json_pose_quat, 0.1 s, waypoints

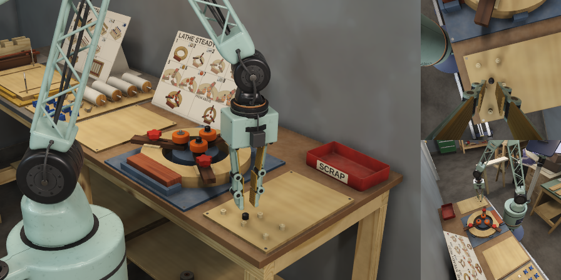R -275 -370 67, 0 0 -100, -37 -93 0, 27. Camera -1154 538 827, 67 -60 -43, -67 -74 -1
{"arm": {"position": [-0.275, -0.370, 0.067], "rotation": [0.002, -0.983, 0.186, 0.002], "gripper": 0.027}}

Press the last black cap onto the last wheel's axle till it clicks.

{"arm": {"position": [-0.271, -0.373, 0.042], "rotation": [-0.001, -0.983, 0.182, 0.004]}}
